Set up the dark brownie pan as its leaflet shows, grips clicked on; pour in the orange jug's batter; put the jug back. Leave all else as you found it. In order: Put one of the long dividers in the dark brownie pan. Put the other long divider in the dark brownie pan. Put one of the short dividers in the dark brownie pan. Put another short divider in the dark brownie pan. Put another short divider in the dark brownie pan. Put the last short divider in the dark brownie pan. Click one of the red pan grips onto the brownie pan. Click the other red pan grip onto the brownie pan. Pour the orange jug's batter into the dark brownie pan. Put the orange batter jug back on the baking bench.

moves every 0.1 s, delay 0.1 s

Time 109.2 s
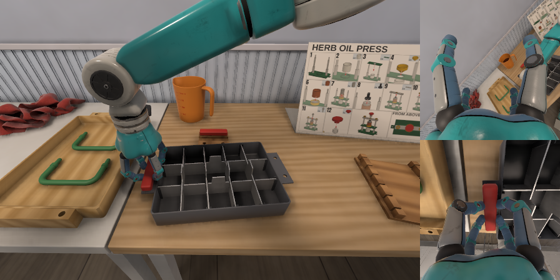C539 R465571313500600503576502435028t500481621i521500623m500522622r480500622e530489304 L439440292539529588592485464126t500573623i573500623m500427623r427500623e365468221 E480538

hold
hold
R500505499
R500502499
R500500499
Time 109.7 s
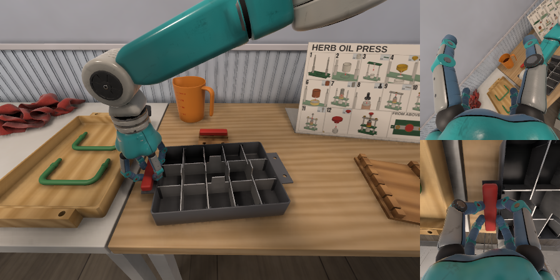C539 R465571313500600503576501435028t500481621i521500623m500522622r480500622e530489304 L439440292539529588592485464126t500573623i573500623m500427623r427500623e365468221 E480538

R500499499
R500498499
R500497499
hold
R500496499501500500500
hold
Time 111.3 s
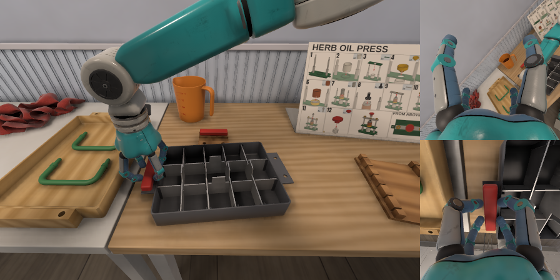C539 R465570313500600503576502435040t500474621i527500623m500527622r474500622e531488304 L439440292539529588592485464126t500573623i573500623m500427623r427500623e366468221 E480538

R511465501501503501500t500497502i502500501e516473515
R523460503503506502500
R536465505504510504500
R545474506505513505500
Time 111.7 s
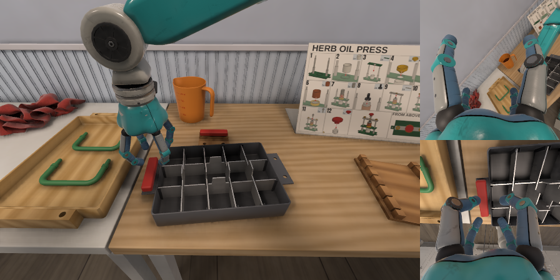C539 R471556314498600507572506431047t500470623i530500624m500530623r470500623e538479310 L439441292539529588592485464126t500573623i573500623m500427623r427500623e366468221 E480538

R550479507505514505500
R551480507505514505500
R550481508505515505500
R550481509505514506500e554482501
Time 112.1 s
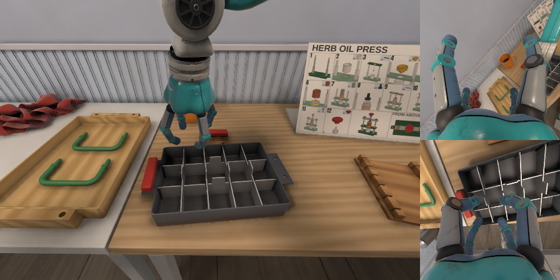C539 R495547318492598517552519417047t500470624i530500624m500530623r470500623e566468318 L439441292539529588592485464126t500573623i573500623m500427623r427500623e365469221 E480538

R550481510504514507500e556483497
R550481510504514507500e557486491
R551483509504514507500e556487486
R551482509504514507500
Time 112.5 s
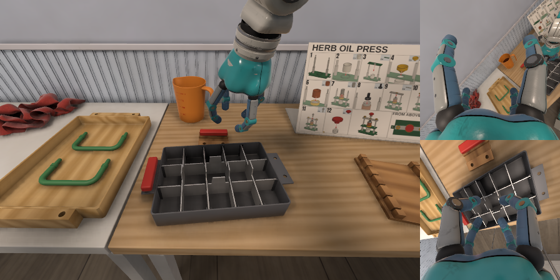C539 R513540323486596525534528410047t500470624i530500624m500530623r470500623e585462316 L439440292539529587592485464126t500573623i573500623m500427623r427500623e365468221 E480538

R551482509504514508500
R551483507504514509500
R551482506504515509500
R550482505504515510500
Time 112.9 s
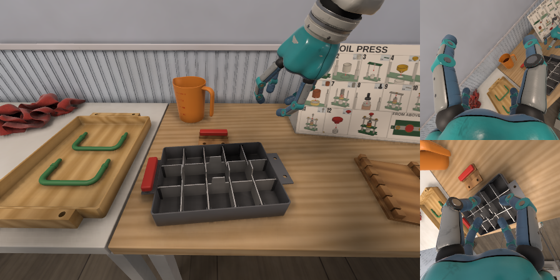C539 R538532327480591535507537408047t500470624i530500624m500530623r470500623e616455301 L439441292539529587592485464126t500573623i573500623m500427623r427500623e365468221 E480538

R549482503504515510500
R548482501503514511500
R546483499503513511500
R542485497503513510500
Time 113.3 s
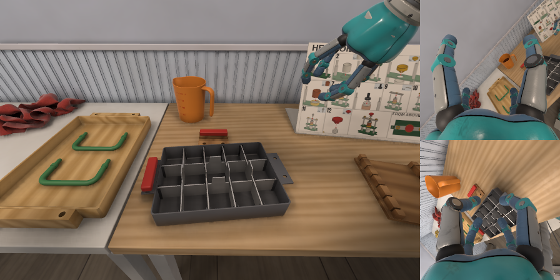C539 R558525328474585545481541411047t500470624i530500624m500530623r470500623e633448280 L439441292539529588592485464126t500573623i573500623m500427623r427500623e365468221 E480538

R532488496502510508500
R521492497501507506500
R510496499
R503498500
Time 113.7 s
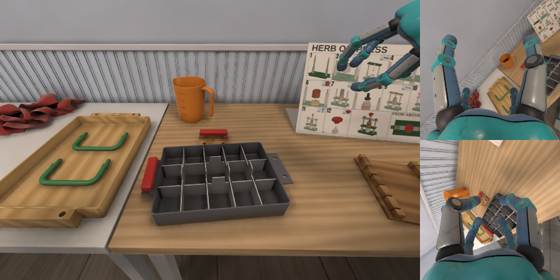C539 R568521327471582550468541414047t500470624i530500624m500530623r470500623e638444267 L439441292539529588592485464126t500573623i573500623m500427623r427500623e365468221 E480538

R501499500500500500500
hold
hold
R500498500
B500500496
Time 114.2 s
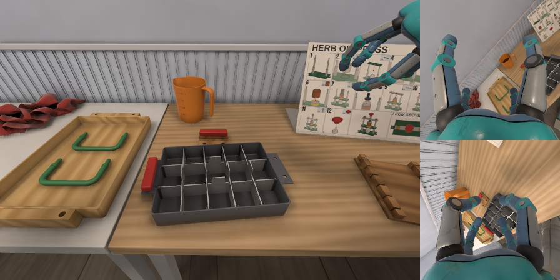C539 R569521327471582550468541414047t500470624i530500624m500530623r470500623e638444267 L439441292539529588592485464126t500573623i573500623m500427623r427500623e365468221 E480538

B500500489
R500499499 B500500480
R501499498 B500499471
B500499464
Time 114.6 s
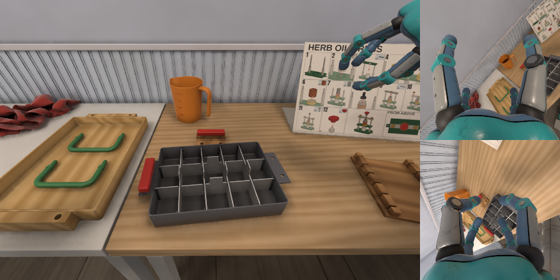C539 R568521328471582550468541414047t500470624i530500624m500530623r470500623e639444265 L439441292539529588592485464126t500573623i573500623m500427623r427500623e366468223 E480538

R501499499 L501499500 B500498458
B500497451
R501499500 B500496444
B500494439
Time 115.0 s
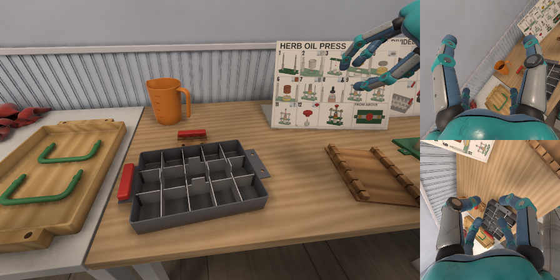C539 R569521327471582550468541414047t500470624i530500624m500530623r470500623e640444264 L440441293539529588592485464126t500573623i573500623m500427623r427500623e366468224 E480538

B500493435
L501499501 B500491430
B500490425
R501499499 B500488422
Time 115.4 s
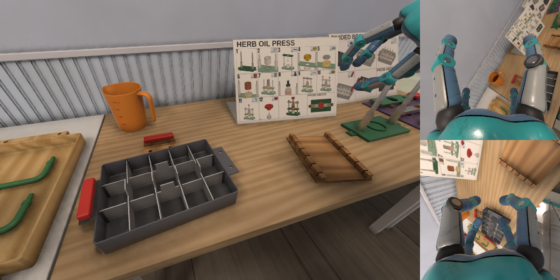C539 R569521327471582550468541414047t500470624i530500624m500530623r470500623e639444267 L440441293539529588592485464126t500573623i573500623m500427623r427500623e366468221 E480538

B499486422
B499483421
B499481418
R501499500500501500500 L501499500 B500478417
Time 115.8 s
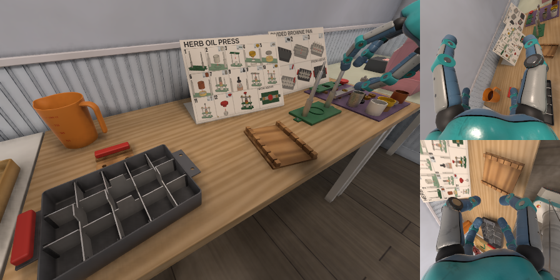C539 R569521327471582550468541414047t500470624i530500624m500530623r470500623e639443266 L440441293539529588592485464126t500573623i573500623m500427623r427500623e366468222 E480538

B501476417
B503474418
B504472422
B505470429
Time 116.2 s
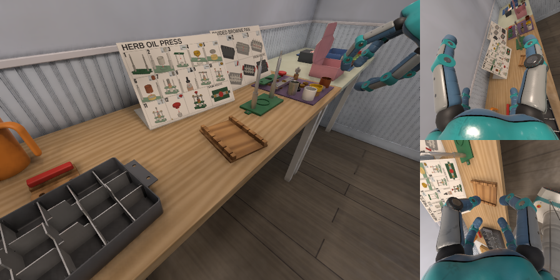C539 R569521327472582550467541415047t500470624i530500624m500530623r470500623e639444266 L440441293539529588592485464126t500573623i573500623m500427623r427500623e366468222 E480538

B505468436
B505466439
B505464446
R500499501 B504463454
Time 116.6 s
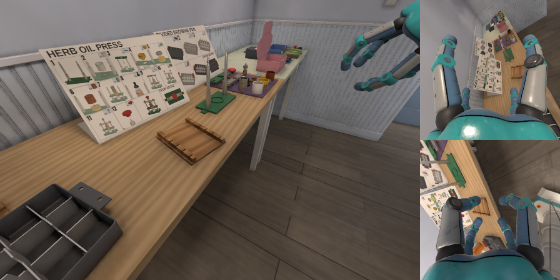C539 R569521327472582550467541415047t500470624i530500624m500530623r470500623e640443264 L440441293539529588592485464126t500573623i573500623m500427623r427500623e366468225 E480538

B503461460
B503460463
B502459468
R500499500 L500499500 B502457477
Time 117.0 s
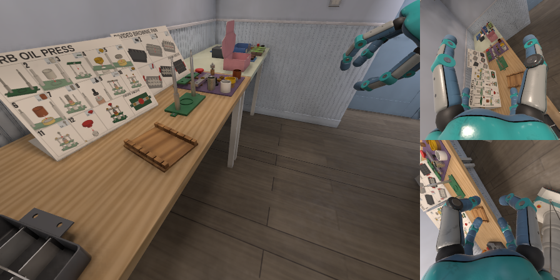C539 R569521328472582550467541415047t500470624i530500624m500530623r470500623e639443266 L440441293539529588592485464126t500573623i573500623m500427623r427500623e366468223 E480538

R498499500500499500500 B501457480
B501456487
B500455494
hold
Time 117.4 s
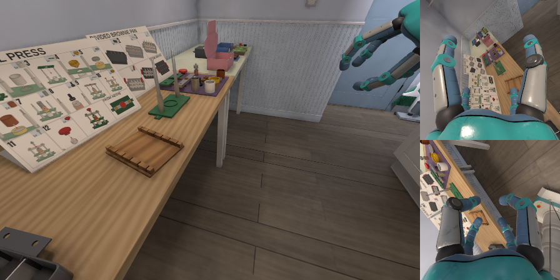C539 R569521328471582550468541414047t500470624i530500624m500530623r470500623e639444267 L440441293539529588592485464126t500573623i573500623m500427623r427500623e366468221 E480538

L500498497
hold
hold
hold
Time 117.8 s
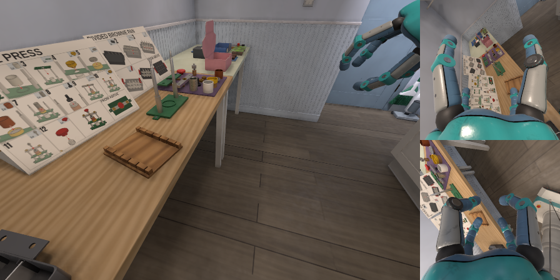C539 R569521328471582550468541414047t500470624i530500624m500530623r470500623e639444267 L440441292539529588592485464126t500573623i573500623m500427623r427500623e366468221 E480538

hold
hold
hold
hold
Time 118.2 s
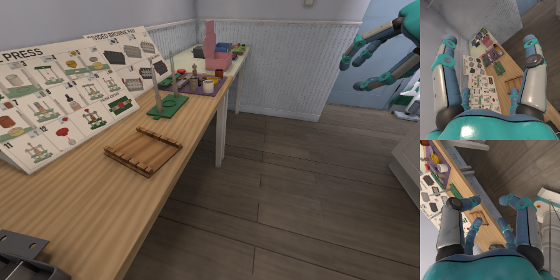C539 R569521328471582550468541414047t500470624i530500624m500530623r470500623e639444267 L440441292539529588592485464126t500573623i573500623m500427623r427500623e366468221 E480538

B500500500
E509501
E531503
R502499498 L501499500 E562506
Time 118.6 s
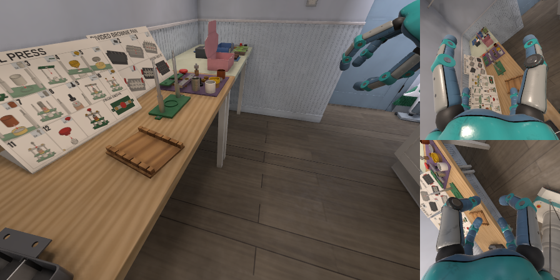C540 R571521327472582550466541415047t500470624i530500624m500530623r470500623e639443264 L441441294541529587591485462126t500573623i573500623m500427623r427500623e366468224 E481538

L502498499 E594509
E622512
E643515
E654516
